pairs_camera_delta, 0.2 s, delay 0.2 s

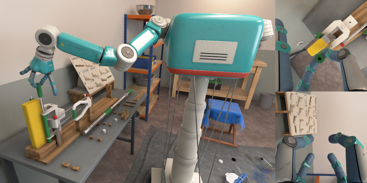R 278 -300 1181, -99 -6 11, 10 -91 39, 42, tips 0 -28 123, 28 0 123, 0 28 123, -28 0 123. L -415 -31 662, -44 78 44, 27 -35 90, 13, tips 0 12 123, 85 0 117, 0 -14 123, -85 0 117. Base. Camera 584, 4 -93 -37

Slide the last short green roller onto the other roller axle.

R: position x=+0 y=+0 z=+0 grip=+1 thumb thumb_x=+0 thumb_y=+0 thumb_z=-1 index index_x=+0 index_y=+0 index_z=+0 middle middle_x=+0 middle_y=+0 middle_z=+0 ring ring_x=+0 ring_y=+0 ring_z=+0 | L: position x=-1 y=+9 z=+4 grip=-13 thumb thumb_x=+0 thumb_y=-3 thumb_z=-1 index index_x=+4 index_y=+0 index_z=-3 middle middle_x=+0 middle_y=+6 middle_z=-3 ring ring_x=+0 ring_y=+0 ring_z=+0
